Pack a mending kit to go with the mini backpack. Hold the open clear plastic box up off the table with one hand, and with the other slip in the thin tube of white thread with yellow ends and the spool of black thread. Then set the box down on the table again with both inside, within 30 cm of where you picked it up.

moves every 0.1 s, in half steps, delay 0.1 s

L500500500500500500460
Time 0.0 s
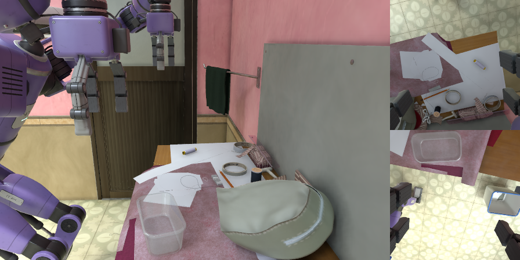C518 R464532363500600500506500400128e387499344 L477521482500600500494500600128e441478555

R503506505497506499500 L502508504500498500460
R505514515492514497500 L506522508500494500460
R511526526486522494500 L514540515500488500500
R515538535482532491484e516510501 L520556523500482500500
R518544540480538487500e521512503 L523566529500478500460
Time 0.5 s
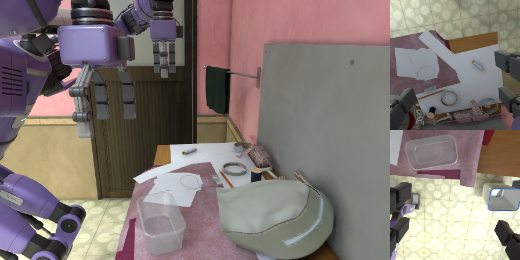C518 R465537367503600492492492401127e387500344 L479527484500600500487500599112e441480557

R518544545479540486500 L524572531500476500460
R518548545480542483500 L524574531500476500460
R518548545480542481500 L524576531500476500460e503530523
R519548547480540478500 L526576530500476500460e500526522
R519548547482540478500 L527576531500476500461
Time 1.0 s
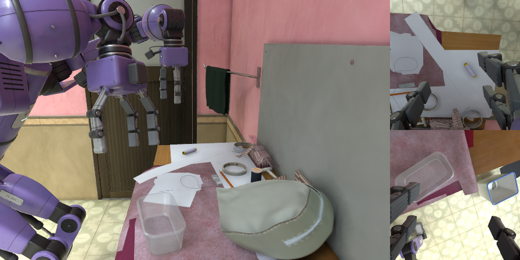C518 R471550379511594469452477415112e396501347 L486548492500600500465500594073e443489564

R518546545483540475500 L524576531500476500500
R518546545482538473500e561492537 L524576531499476498500
R518548545483536470500e563492542 L524574531499478498500
R519546547485536470500e566494548 L525574532500478500500
R516546546485534470500e569498555 L526572530500476500500
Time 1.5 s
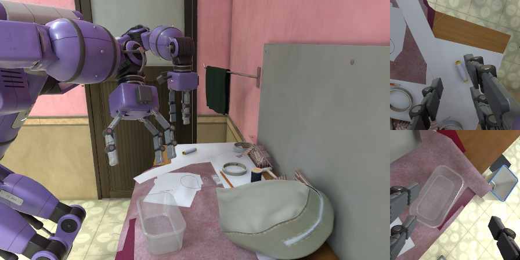C518 R476563392518583447419482444112e412501356 L493569501500600500445500583042e444498569

R517542543485532470500e567498558 L524568526499478498500
R513538536489526472500e555498553 L518556522501482497500
R511526526492518479500e540494545 L512540519502486499500
R505514515496510487500 L508522507
R501506506 L504510503500498500500
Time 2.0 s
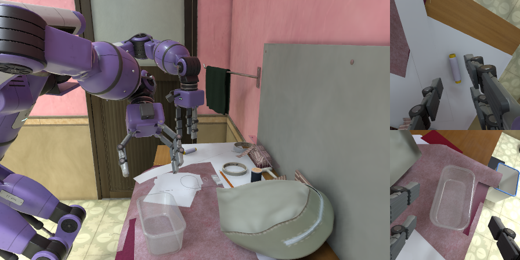C518 R480573402523571433406499467112e429500371 L498584507500600500431500572042e445505570

hold
hold
R501502497 L498500501
R503514492 L498512501
R505530487 L500524500
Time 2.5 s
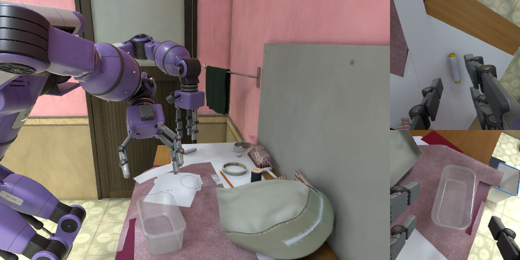C518 R480574402523571433405500468112e430500373 L498585507500600500431500572042e445506570

R507546479 L500538500
R511556472501500502500 L501544502499502498500
R510556471 L500544500e504514498
R509550473502500499465 L500536500499500498466
R506540477 L500528500
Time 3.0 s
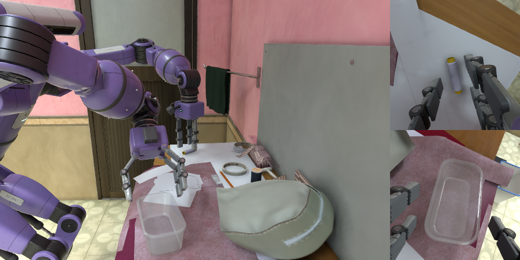C518 R482588395522571433405499468112e431504372 L498596508501600500431500573042e446510570

R505528482 L500524500
R502516490 L500514500
hold
hold
hold
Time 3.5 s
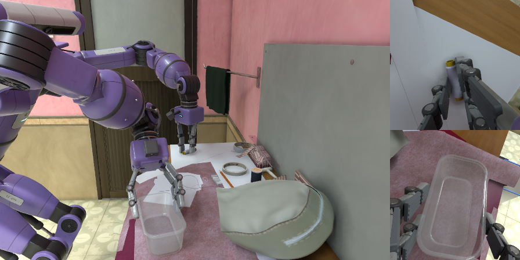C518 R483593391522571433405500468089e431506371 L498600508501600500431501573016e447513570

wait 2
R501480502 L500490500
R501460502501496502500 L500478500
R502446508506486508500 L501464497
R503444514510476515500 L499454494499500503500
R505456520513468518500 L500448482
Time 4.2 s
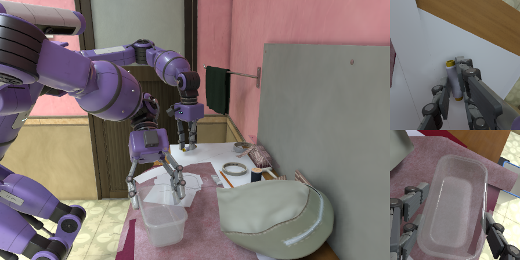C518 R483586392524573436407498463089e427503368 L498595507501600500431501573016e446511570

R507472523514462520500 L502446472
R507484523516460519500e468498471 L502446463499498503500
R507488523514460515500e472504474 L501450457
R507492523513458513500 L501452453496498502500
R505494524514456511500 L502458450
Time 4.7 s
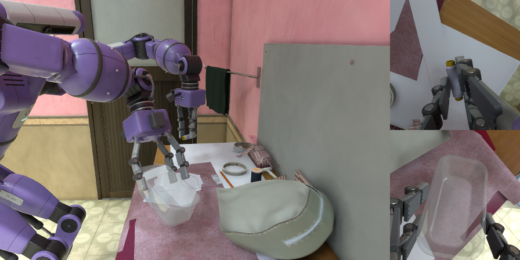C518 R485578399529585457428490432089e419500361 L499580499499600499431500572016e447505565

R505494524515456508500 L503460447497498504500e513478458
R505496524514456506500 L500468442497498504500
R507498523513454503500 L503472438496498502500
R507498523512454501500 L503480438496498502500
R505496524511454499500 L502484437496498502500
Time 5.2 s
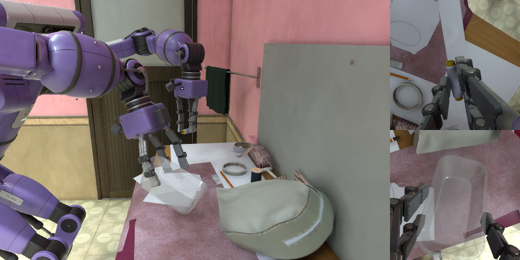C518 R487577406536592483464496407089e410501355 L499570484496600496429500571016e451501554

R505496524510454497500 L501486435497498504500
R505498524511454495500 L502488432497498504500
R507500523510454493500 L502492432495498503500
R506500521508456489500 L501494435495498503500
R505498524509456487500 L501494435496498502500
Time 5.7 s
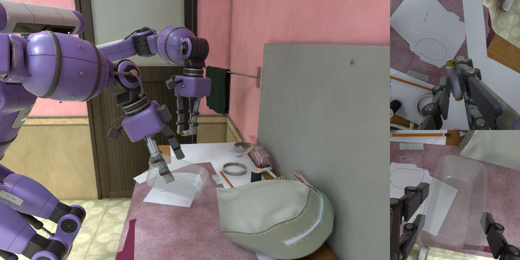C518 R488576412541591509509506401089e403502350 L500567465493599493428500569016e455502539

R505498524510456484500 L503492434496498502500e507500437
R506500521509456482500 L503492434496498502500e503500438
R506500521508458480500 L501492435496498502500e502502437
R505500524507460479500 L501492435496498502500
R504500522506460477500 L502494441496498502500
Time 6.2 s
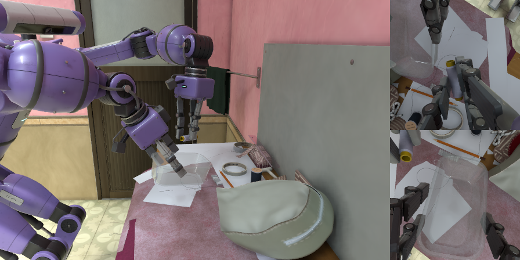C518 R490576419545582534550509414089e398504347 L500565447490599489427500568016e456503522

R503500521506464477500 L500496451496498502500
R504498518505472479500 L500496464
R504500512504482485500 L501496475498500501500
R503500505501490493500
L500500496
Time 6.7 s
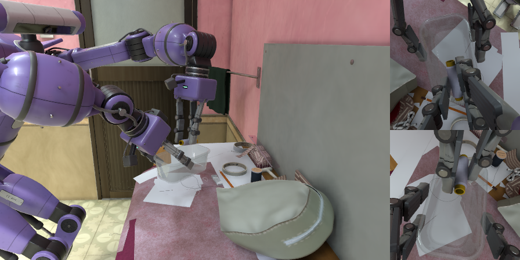C518 R491576424547571552574500432089e397505346 L501563435488598487426500567016e455504509

hold
R498498501
L500502500
L501514502500498500500
L503528501
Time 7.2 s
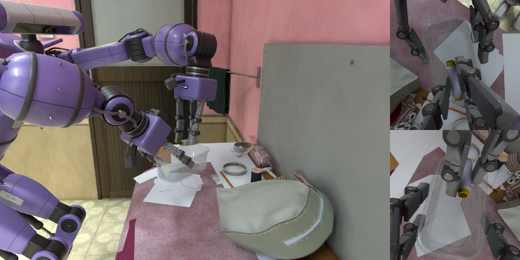C518 R491576424547571553575500434089e397505346 L501563434488598487426500567016e455505508

L503540501
L500548500
L500548500
L500542500
L500532500500498500500
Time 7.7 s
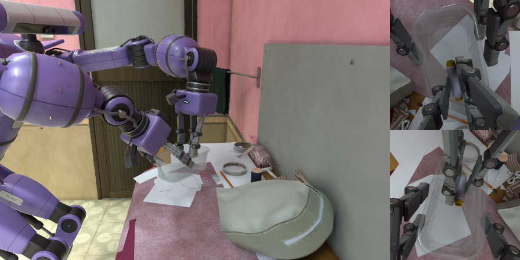C518 R491576424547571553575500434089e397505346 L501574434488598487425500566016e457510509

L500526500500498500512
L501516502
L500508500
hold
L500500500
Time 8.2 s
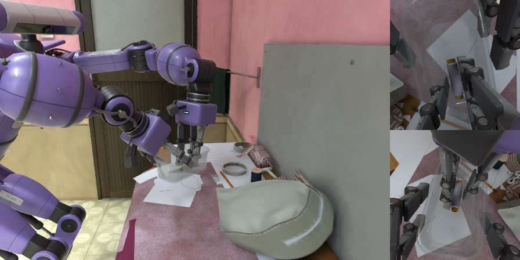C518 R491576425547571553575500434089e397505346 L501580434488598487425500566027e457514509

hold
hold
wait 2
L500480500
L500458500
L500430500
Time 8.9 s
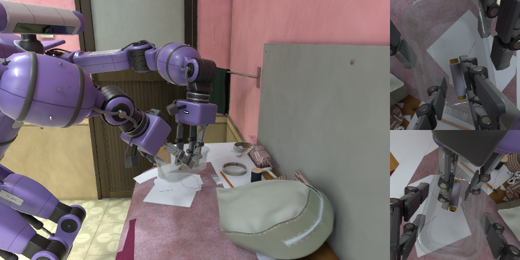C518 R491576425547571553575500434089e397505346 L501579434488598487425500566028e457513509

L501418502
L512426505496492497500
L523450511492482497528
L540480518487472495500e503488537
L554504524481462494500e507500555
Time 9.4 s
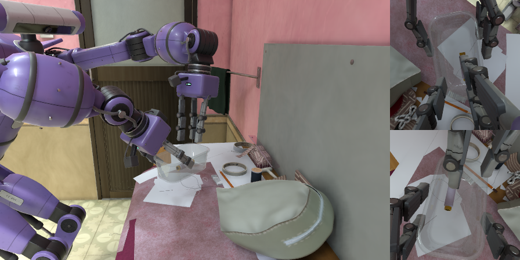C518 R491576424547571553575500434089e397505346 L504561436491598483420503560028e456504511

L561518528477458494500
L562522530473456495500
L562522530472456498500
L563524529470458499500
L563528529469460500500
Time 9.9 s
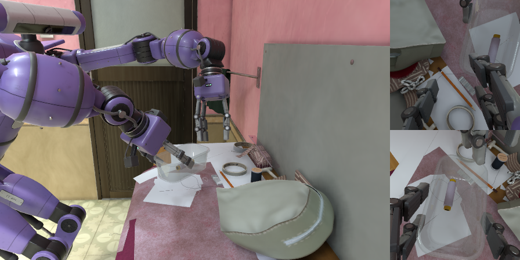C518 R491576425547571553575500434089e397505346 L520564443506592461404516523056e458508527

L563528529468460503500
L562528530467462505500
L561532528465464506500
L561532528466466508500
L557532525466468508500
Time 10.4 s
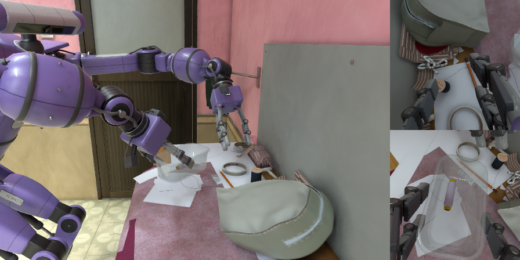C518 R491576424547571553575500434089e397505346 L537572451522577440403512481056e458521540

L546526522472474507500
L530518516482484504500
L514508506490492503500
hold
hold
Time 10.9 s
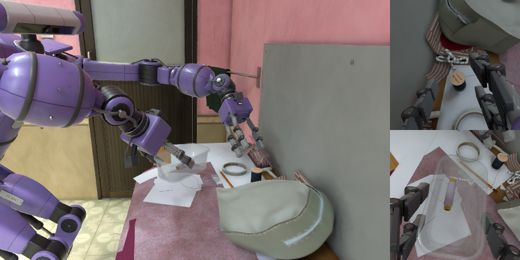C518 R491576425547571553575500434089e397505346 L548578456530565430408500461056e457531542

L500500500
L502502499
L503512492
L504526485
L506540477499500498500
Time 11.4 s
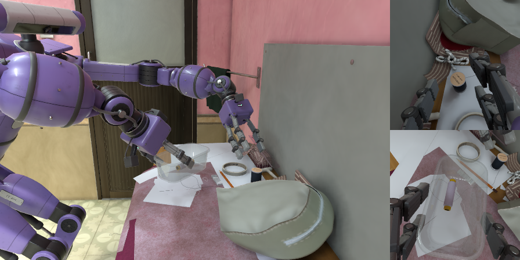C518 R491576424547571553575500434089e397505346 L548580455530565430408500461056e457532541

L511546472
L511544472
L510538475502500499466
L507528479
L507520483
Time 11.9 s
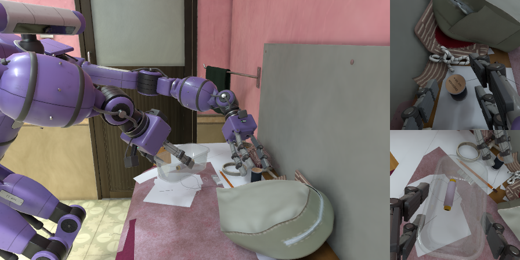C518 R491576424547571553575500434089e397505346 L551591448530565430408500461056e458540530

L505512491
hold
hold
hold
hold
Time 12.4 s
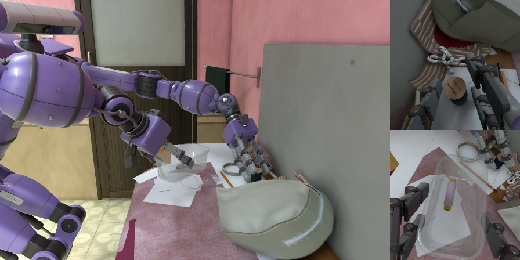C518 R491576424547571553575500434089e397505346 L552593446530565430408501461036e458541525

hold
L494482492
L486460480
L476436469
L472420462497500499500e505444524
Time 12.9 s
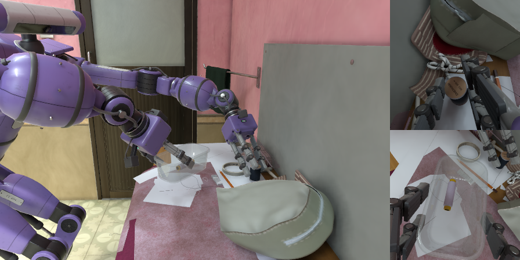C518 R491576425547571553575500434089e397505346 L550587443531565430408501460032e458538528

L485404470492500497500
L500398482487500495500
L513394491481502494500
L522394496478502491500
L526396498478500491500
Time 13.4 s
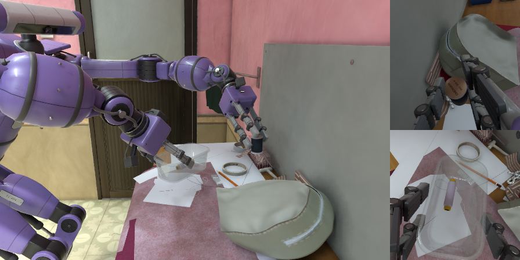C518 R491576424547571553575500434089e397505346 L549560437533555423408500461032e459526533

L521398498479500490500
L514406497484502490500
L503420496489506492500
L479454493501516493500
L454486489513524496500
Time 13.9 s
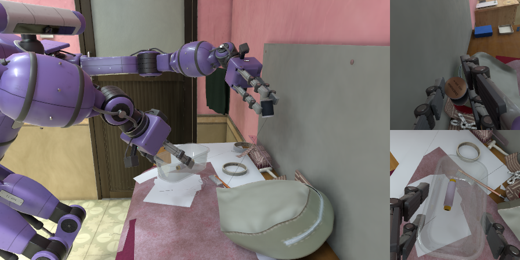C518 R491576424547571553575500434089e397505346 L552535437534541415407503464032e459521531

L438512488521530497500
L430524490524534499500
L428532489524536499500
L427532487522538500500
L427534487519538502500
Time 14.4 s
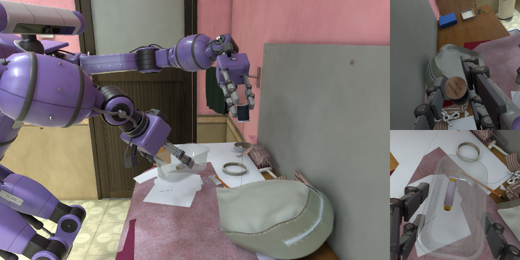C518 R491576425547571553575500434089e397505346 L534540434510557418401510495032e459518531

L428532489517540503500
L426532490513542505500
L425530488511542504500
L427532487509542505500
L428532489505542506500
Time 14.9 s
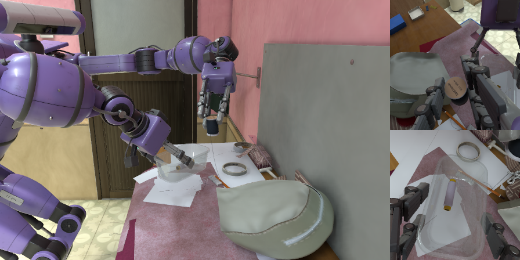C518 R491576424547571553575500434089e397505346 L514548430479567429406506534032e459519524

L428530489502542508500
L430528490500540509500e496512460
L445524492499532507500
L462516494498522505500
L481508498499512503500
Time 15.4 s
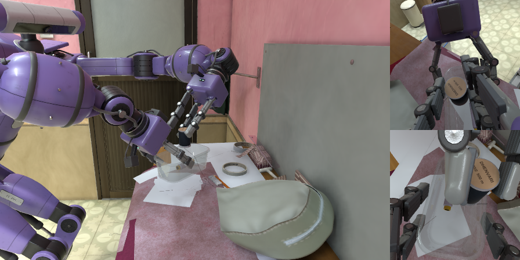C518 R491576424547571553575500434089e397504346 L496555428452565441423501564032e458522514

L495502498
hold
hold
hold
hold
hold
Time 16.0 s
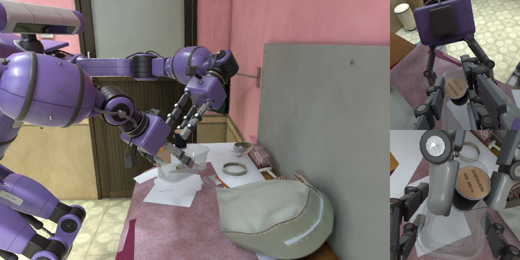C518 R491576424547571553575500434089e397505346 L495556427449564443425500566032e458523512

L494516496
L489532492
L487546487
L486552485501500502500
L487552487
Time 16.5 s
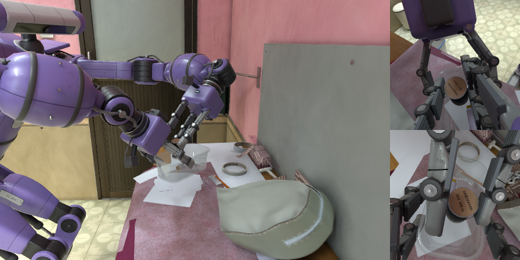C518 R491576424547571553575500434089e397505346 L492564425449564443425500566032e458527514

L491546491
L495538494
L496528496500500500510
L498518496500500500508
hold
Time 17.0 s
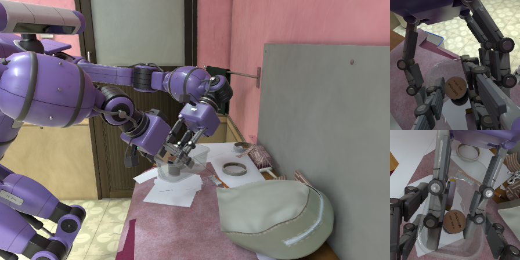C518 R491576424547571553575500434089e397505346 L490575423449564443425499566032e458534513

L500500500
hold
hold
hold
hold
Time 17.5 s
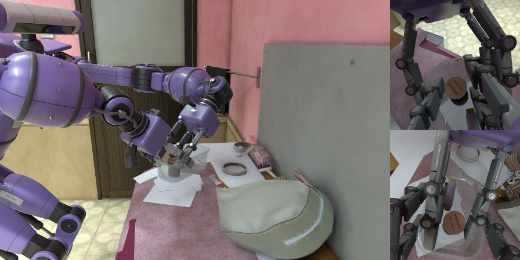C518 R491576425547571553575500434089e397505346 L490575423449564443425500566040e458534513

hold
hold
hold
L504486504
L506468508
L511446513
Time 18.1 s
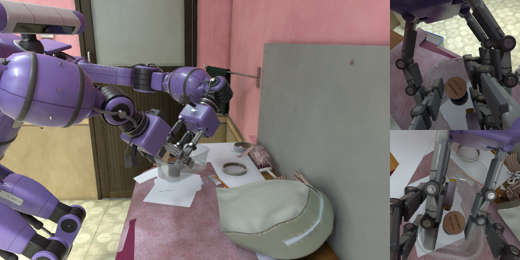C518 R491576425547571553575500434089e397505346 L491574423449564443425500566039e458533513

L512434516
L519428520
R501500497 L520426523500500500532
R502502481 L521426525
R503504461 L521430525
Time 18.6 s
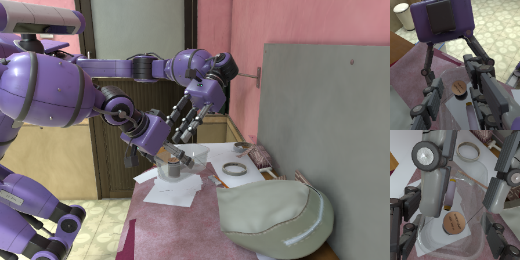C518 R491576424547571553575500434089e397505346 L495556428449564443425500566040e458523512

R504508436 L517444521
R506512417 L511462513
R507522419502500499500 L505482506
R507534432
R505548460
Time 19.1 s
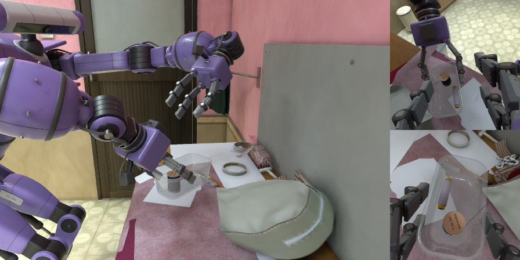C518 R492579407547570554575501434089e391506344 L499543433449564443425500566072e457515508

R501556484
R500550496
R499538498498500501523
R500520500 L500500500
R500506500
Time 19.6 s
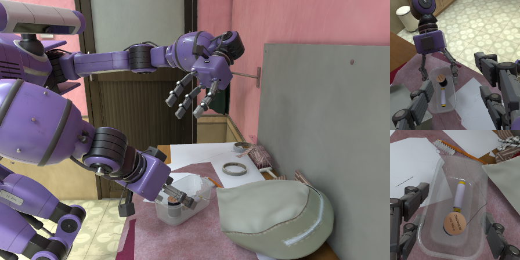C518 R493592401547571553575500434089e395506345 L499543433449564443425500566072e457515508

hold
hold
hold
hold
hold
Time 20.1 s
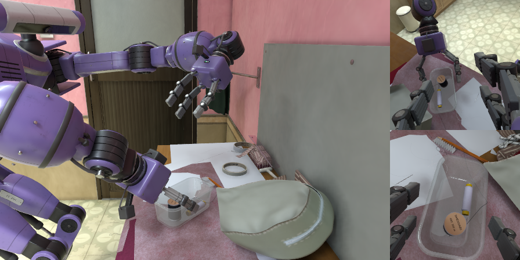C518 R493593401547571553575500434112e395506345 L499543433449564443425500566072e457515507

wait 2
R495484494
R488466486
R480444478
R474428475
R475416472
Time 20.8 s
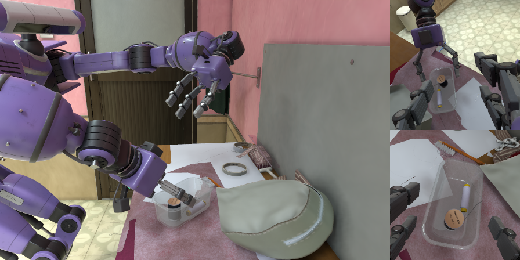C518 R491585398547571553575500434112e388507343 L499543433449564443425500566072e457515507

R476418474e445500489
R483434479
R489456487
R496476496
hold
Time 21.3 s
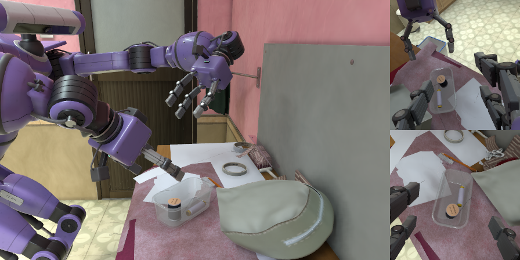C518 R485566392547571553575500434112e375508340 L499543433449564443425500566072e457515507

R500500500
hold
hold
Re496510497
Re497524495
Re497526495
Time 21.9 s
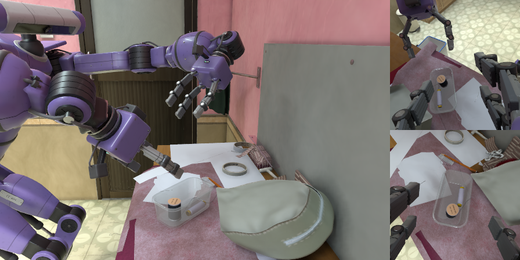C518 R485566392547571553575500434112e375509340 L499543433449564443425500566072e457515507

Re497528495
Re497532495
Re500532496
Re498530496
Re498534496
